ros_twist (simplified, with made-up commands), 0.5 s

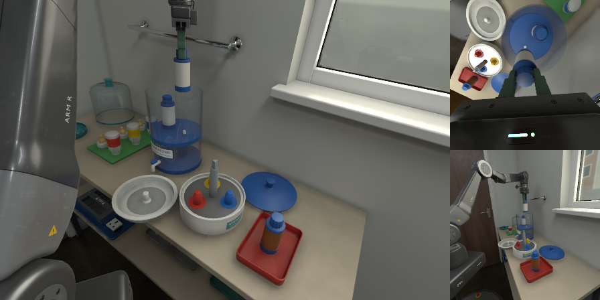R 388 543 1154, 0 0 -100, 21 98 0, 31. Base. Camera 230 -165 1297, 35 76 -55, 93 -37 8

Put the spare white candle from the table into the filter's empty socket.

twist: {linear: {x: 0.001, y: 0.001, z: -0.055}, angular: {x: 0.00, y: 0.00, z: 0.00}}
gripper: {position: 0.000}
cmd_vel: {linear: {x: 0.000, y: 0.000}, angular: {z: 0.000}}
